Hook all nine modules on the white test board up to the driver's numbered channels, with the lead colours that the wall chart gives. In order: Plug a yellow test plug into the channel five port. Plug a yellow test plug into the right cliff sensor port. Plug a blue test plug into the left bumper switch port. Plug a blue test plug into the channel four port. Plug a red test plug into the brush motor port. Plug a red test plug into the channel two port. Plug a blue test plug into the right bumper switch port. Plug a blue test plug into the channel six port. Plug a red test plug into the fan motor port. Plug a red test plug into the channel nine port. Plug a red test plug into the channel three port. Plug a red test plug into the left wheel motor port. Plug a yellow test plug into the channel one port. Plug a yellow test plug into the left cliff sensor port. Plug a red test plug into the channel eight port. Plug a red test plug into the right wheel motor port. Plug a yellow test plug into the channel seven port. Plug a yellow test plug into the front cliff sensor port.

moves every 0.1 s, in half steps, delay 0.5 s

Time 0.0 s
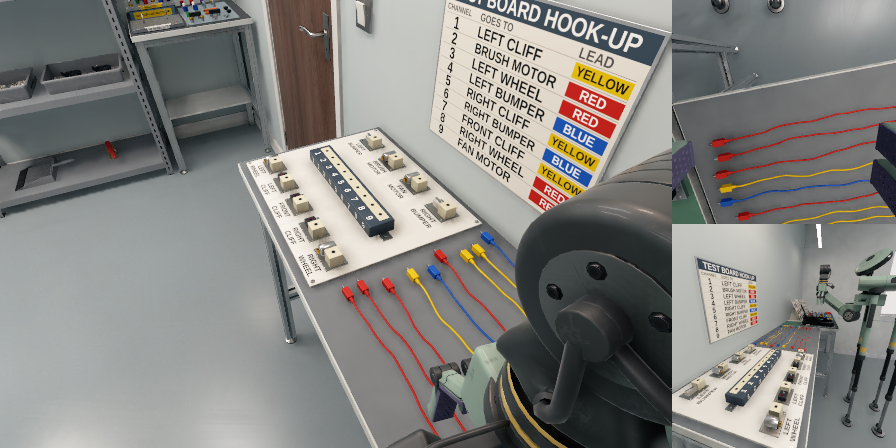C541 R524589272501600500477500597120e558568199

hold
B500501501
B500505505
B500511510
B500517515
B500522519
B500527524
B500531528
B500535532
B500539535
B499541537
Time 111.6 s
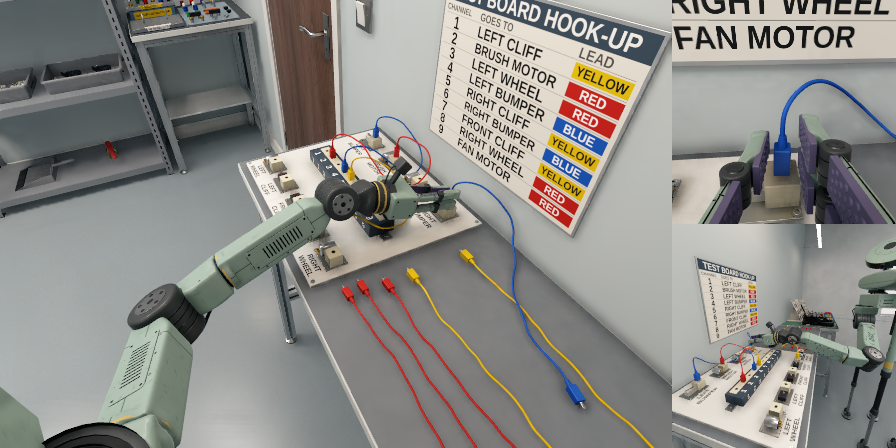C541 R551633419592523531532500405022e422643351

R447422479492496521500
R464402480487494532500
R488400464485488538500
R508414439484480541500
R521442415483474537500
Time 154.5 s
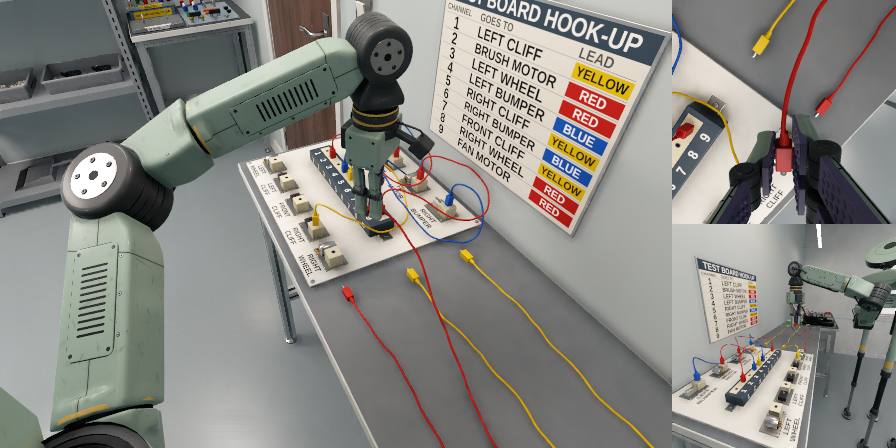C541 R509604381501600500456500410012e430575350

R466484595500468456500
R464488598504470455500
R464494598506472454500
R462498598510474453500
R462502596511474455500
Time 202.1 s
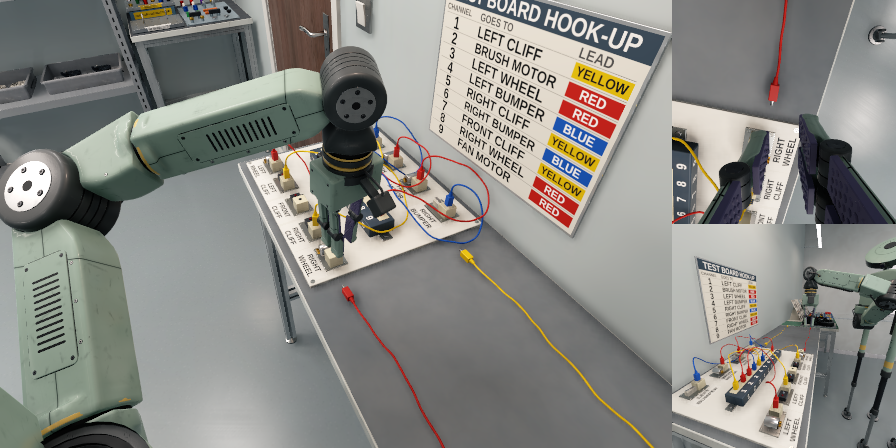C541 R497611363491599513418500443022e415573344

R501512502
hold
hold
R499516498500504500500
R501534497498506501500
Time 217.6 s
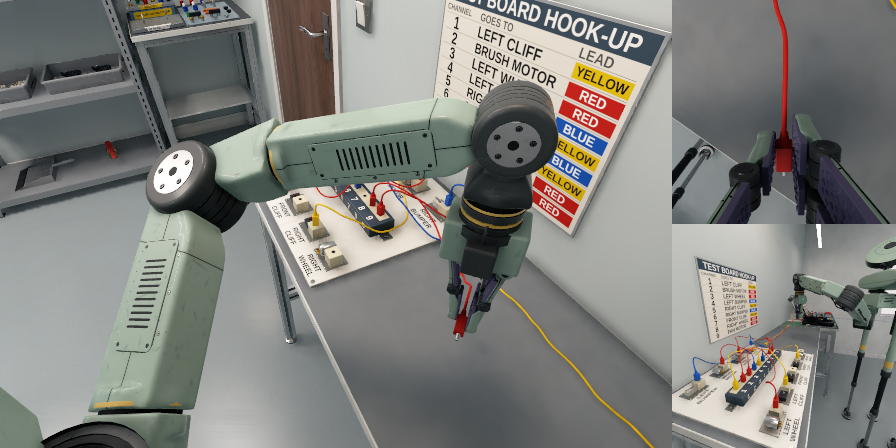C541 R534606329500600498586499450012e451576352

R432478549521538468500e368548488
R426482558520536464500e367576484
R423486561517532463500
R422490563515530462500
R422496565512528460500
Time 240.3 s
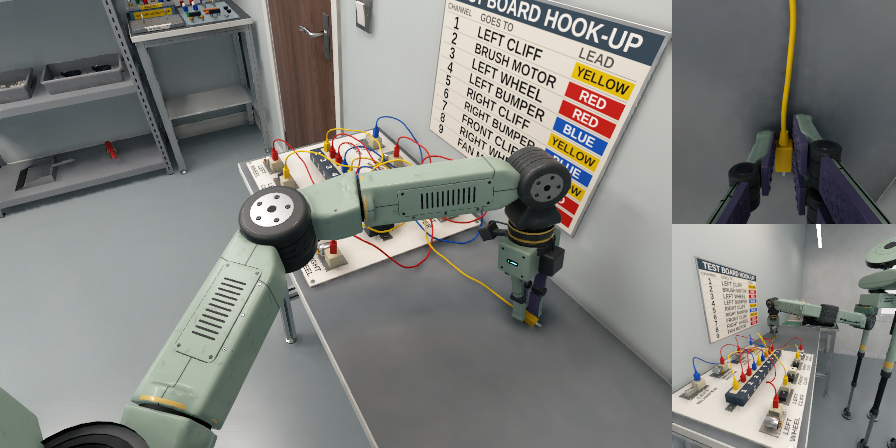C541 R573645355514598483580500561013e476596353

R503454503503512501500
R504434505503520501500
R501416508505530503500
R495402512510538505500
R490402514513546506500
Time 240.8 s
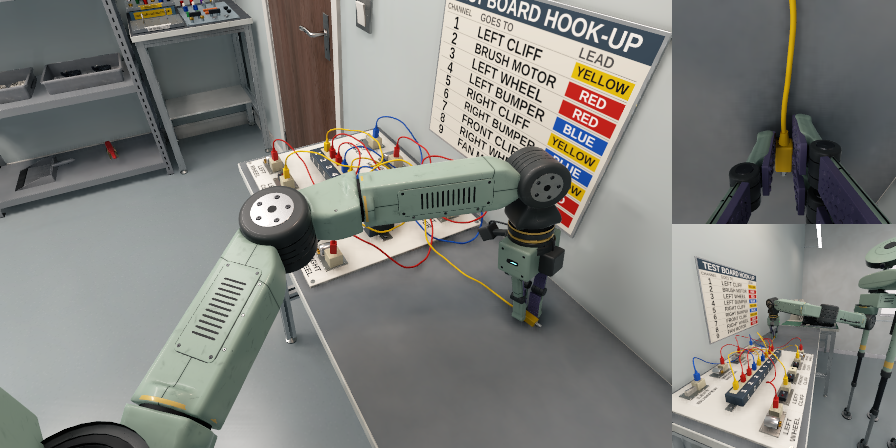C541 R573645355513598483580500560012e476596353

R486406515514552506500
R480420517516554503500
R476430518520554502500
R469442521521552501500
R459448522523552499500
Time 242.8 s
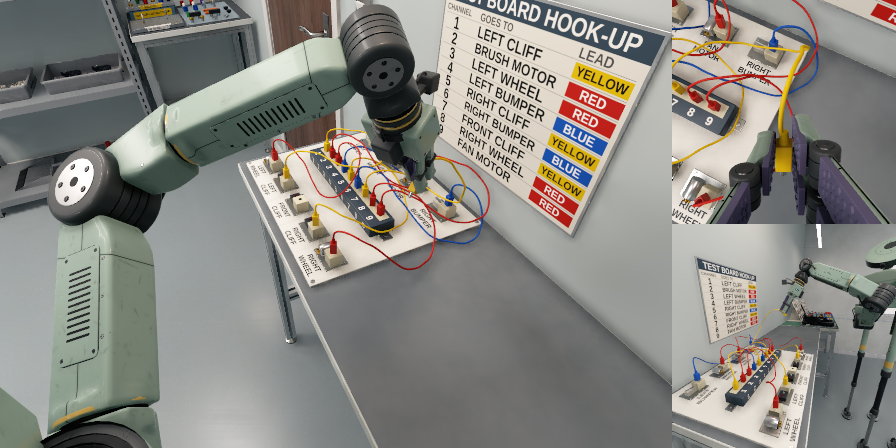C541 R521593384536585539573500432012e414582348

R393508558518522471500
R394514562518520471500
R394518564517520469500
R407530564517516469500
R417550569517514467500
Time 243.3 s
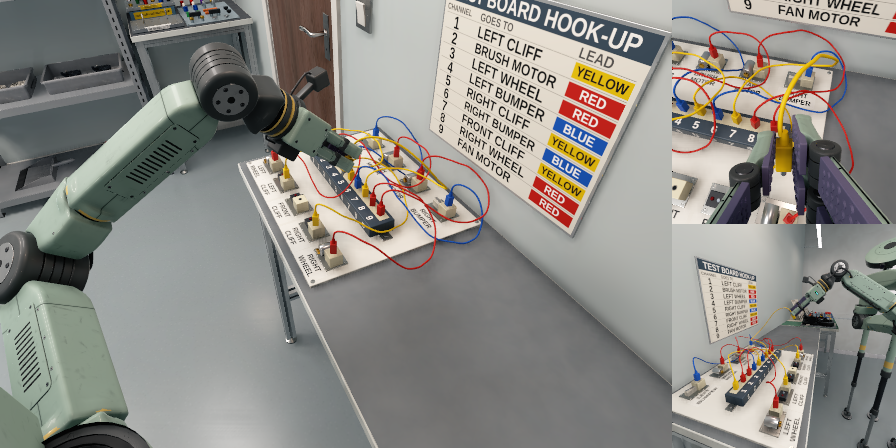C541 R495592396560567544560500420012e392604341

R441578563514508472500
R465606553512504477500
R491618539508500485500
R514612525504500492500
R531588517
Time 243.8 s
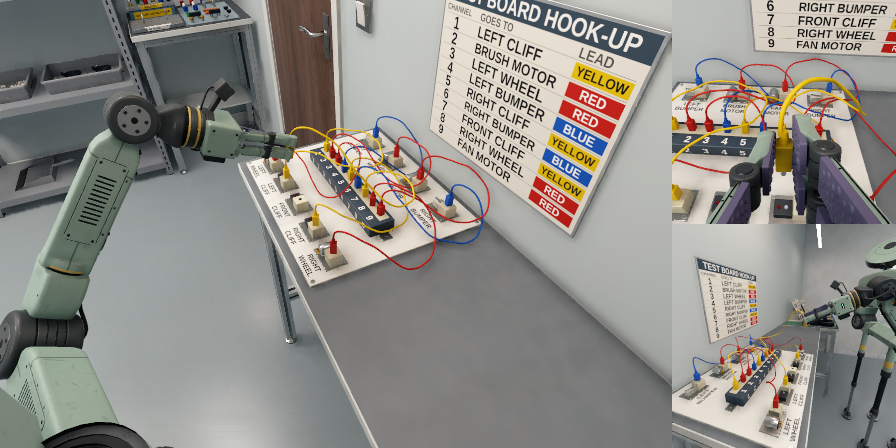C541 R466597413583539540543499410012e385638331

R541554516
R541530516
R534516514
R518508509
hold
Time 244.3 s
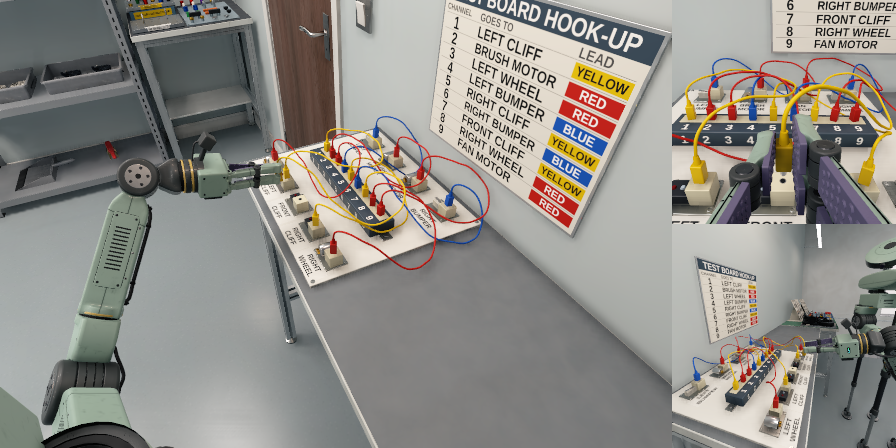C541 R461621424589522539540500408012e392658326

hold
R500498500
hold
hold
R501504497
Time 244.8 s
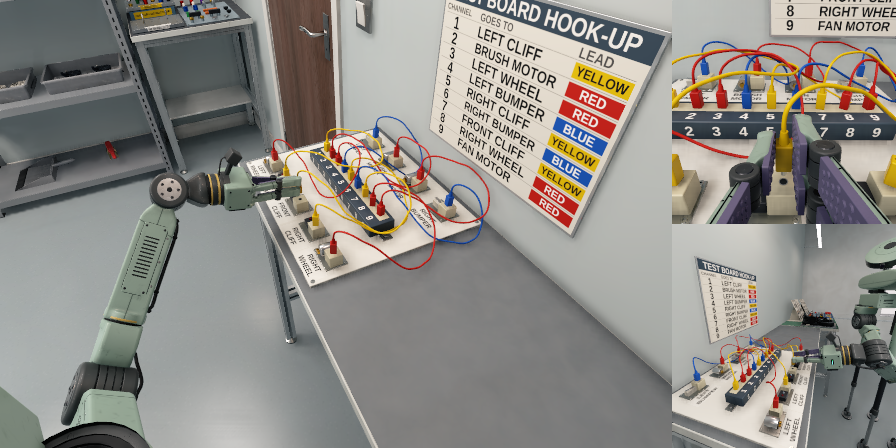C541 R469629428589523539540500408012e396661328

R501508497
R502510499
R500510500
R500512500
R500514500
R500518500
R502524499
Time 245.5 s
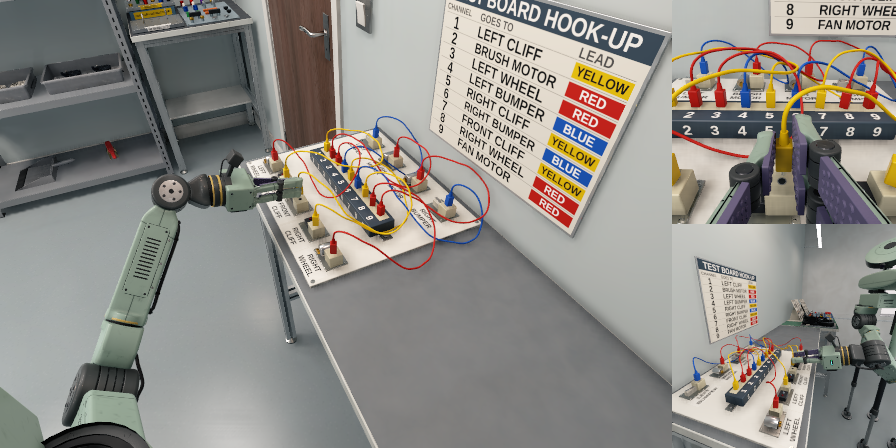C541 R470630428589523539540500408012e397662327

R502528499498500501500
R504530499
hold
hold
R504510501
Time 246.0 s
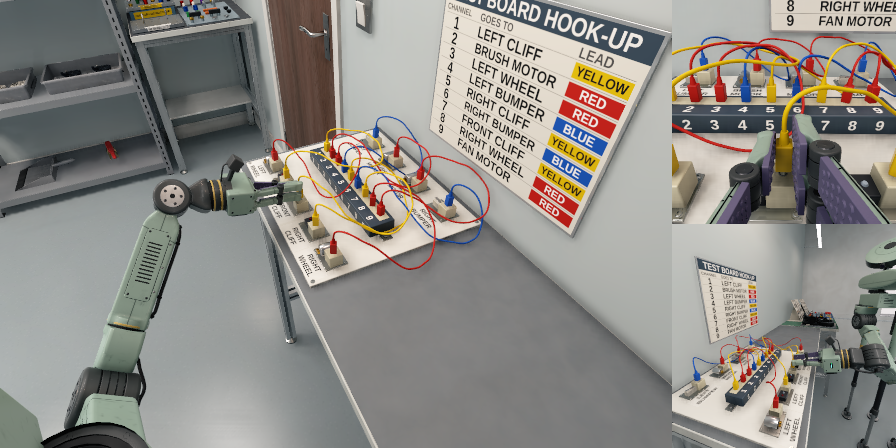C541 R469633428589521540541500409012e397664326

R504502501
R504498499
R504494499
hold
hold
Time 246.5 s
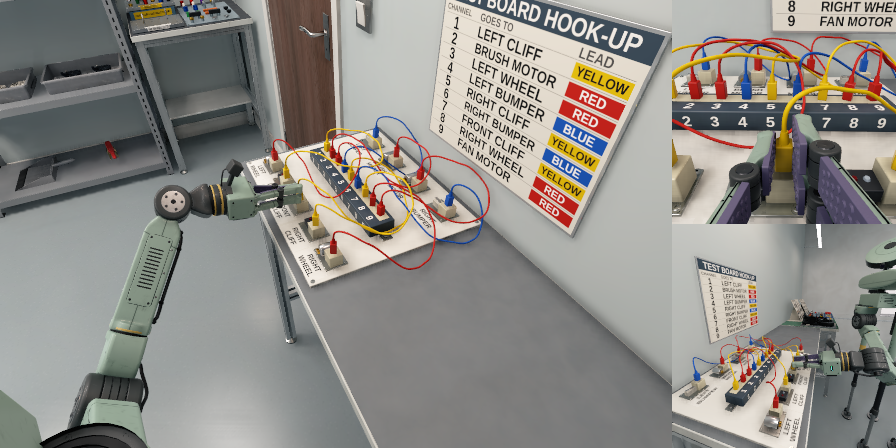C541 R469634428589520540541500409012e398665325

R501494497501500497526
R499494496
R489494493
R476492491
R457484484
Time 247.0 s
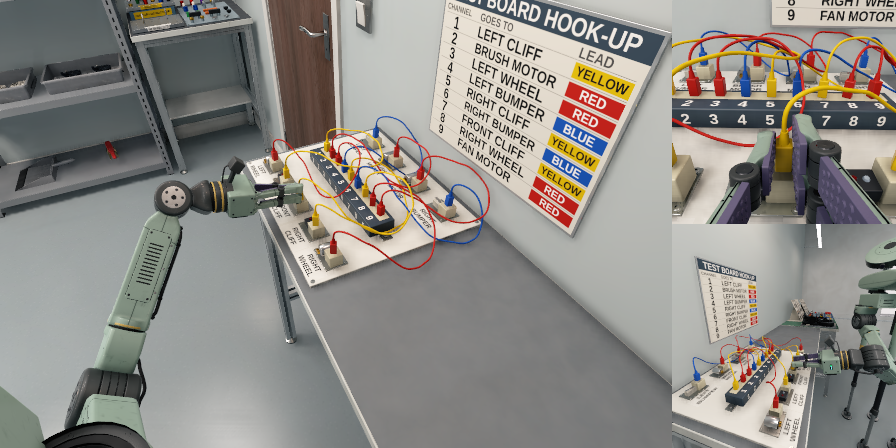C541 R469634428589523540541500409012e397663326

R442470477
R439442473499500503500
R444416476497500505500
R463396483494502514500
R480398492490502522500
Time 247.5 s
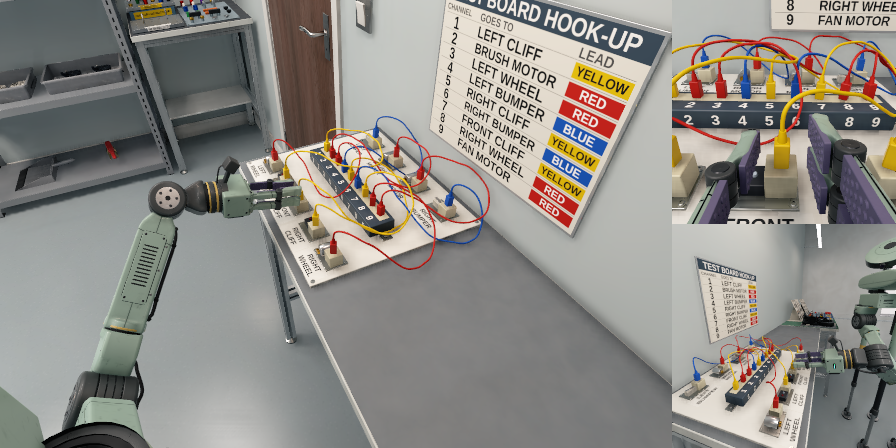C541 R466632426589522540541500409038e396664325

R495408497489502525500
R498428501488500523500
R500446500492500520500
R500460500494500514500
R500478500
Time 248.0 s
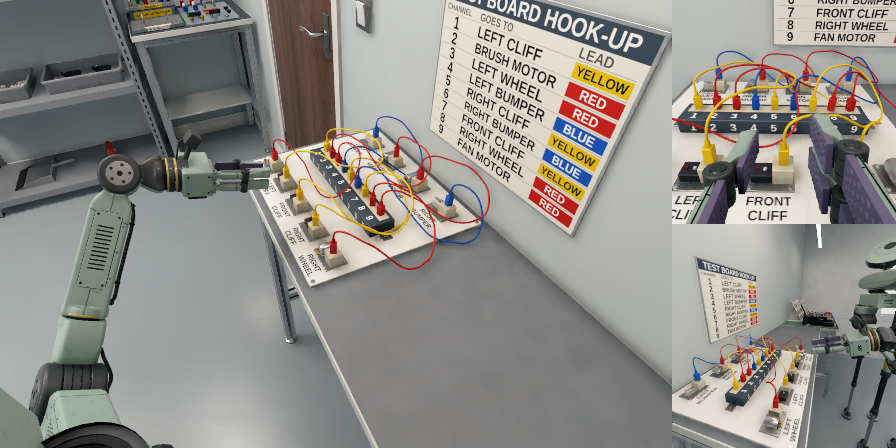C541 R454614420587529539541500409038e388654325

R501492502499498503500
hold
hold
hold
hold
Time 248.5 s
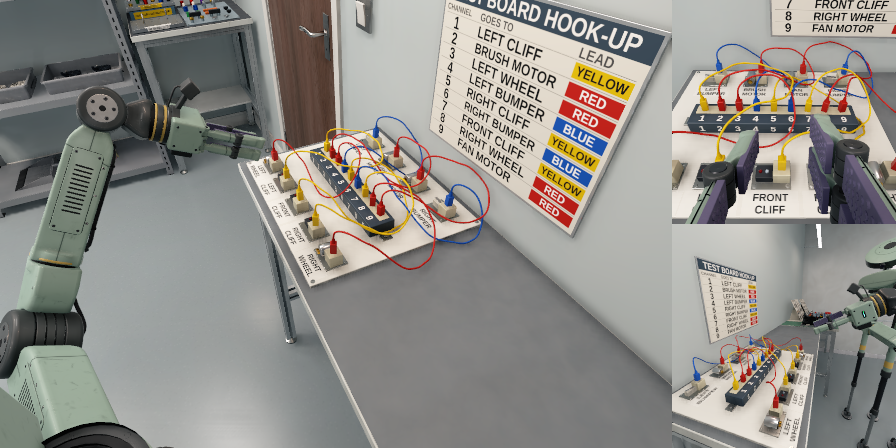C541 R453598420581547535540499408038e384630333

hold
hold
hold
hold
hold
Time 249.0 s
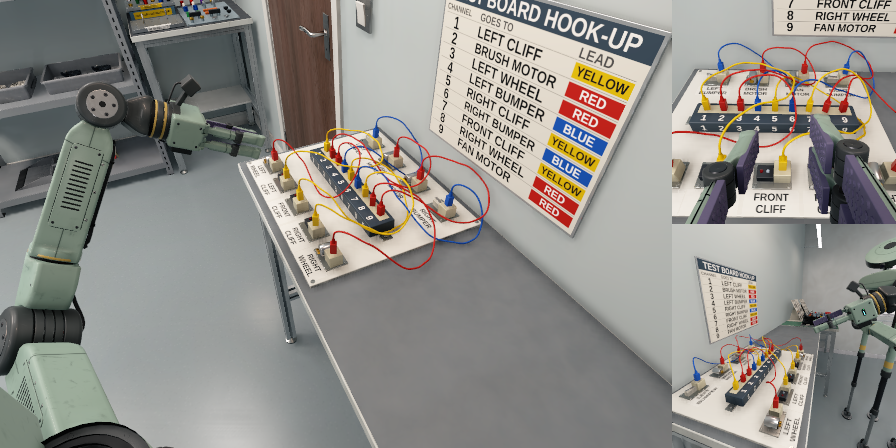C541 R453598420581547536541499409038e384628333

hold
hold
hold
hold
hold
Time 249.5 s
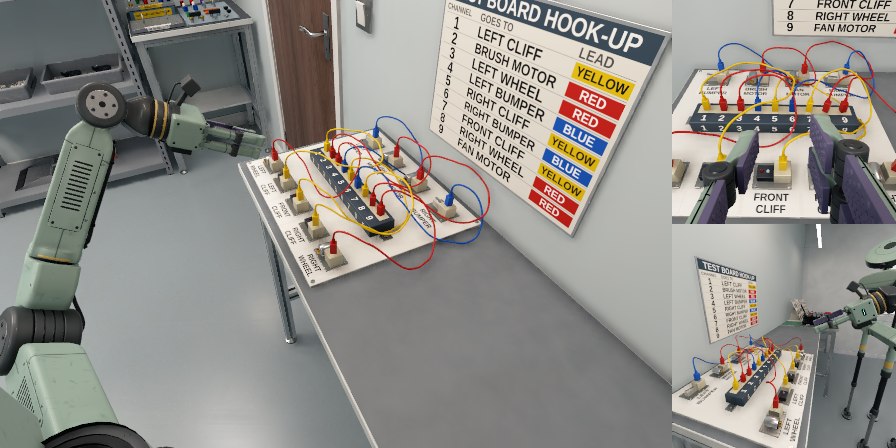C541 R453598420581547536541499409038e384628333

done
